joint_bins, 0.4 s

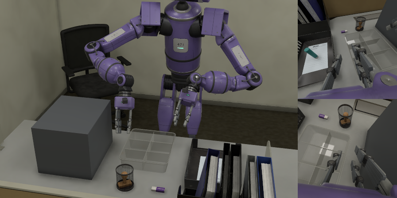R joints 56 62 -54 104 -136 61 56, 624 -204 158, 51 7 -85, 7 -100 -4, 38. L joints 33 45 -48 128 -2 -72 -110, 509 70 174, 77 -17 -62, -11 -99 13, 38. Torso joints 512. Camera 2217 268 1168, -87 -19 -45, -21 98 0

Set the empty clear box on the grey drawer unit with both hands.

115 127 129 138 112 134 152 76 136 107 125 111 146 106 133 76 128
